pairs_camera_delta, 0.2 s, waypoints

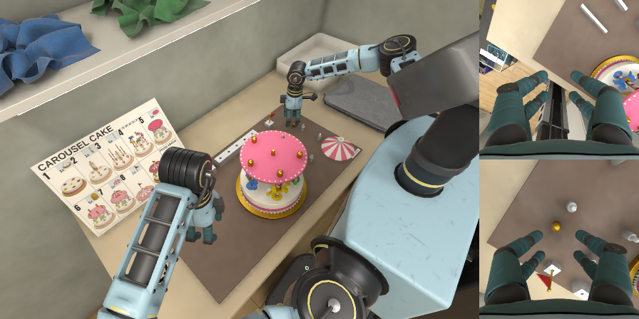R 219 -174 1080, 5 62 78, -1 79 -62, 47, tips 18 -31 131, 19 32 131, -19 32 131, -19 -31 131. L -73 151 581, 6 61 79, 17 -78 60, 32, tips 19 24 131, 19 -24 131, -19 -24 131, -19 24 131. Base. Camera 1664, -6 -61 -79

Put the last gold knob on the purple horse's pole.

R: position x=+1 y=+10 z=+16 rotation rx=+0.2 ry=+0.4 rz=-0.3 grip=-23 thumb thumb_x=+0 thumb_y=+12 thumb_z=+0 index index_x=+0 index_y=-12 index_z=+0 middle middle_x=+0 middle_y=-12 middle_z=+0 ring ring_x=+0 ring_y=+12 ring_z=+0 | L: position x=+1 y=+0 z=+1 thumb thumb_x=+0 thumb_y=+0 thumb_z=+0 index index_x=+0 index_y=+0 index_z=+0 middle middle_x=+0 middle_y=+0 middle_z=+0 ring ring_x=+0 ring_y=+0 ring_z=+0 | base forward=+0 left=+0 turn_left=+0.0
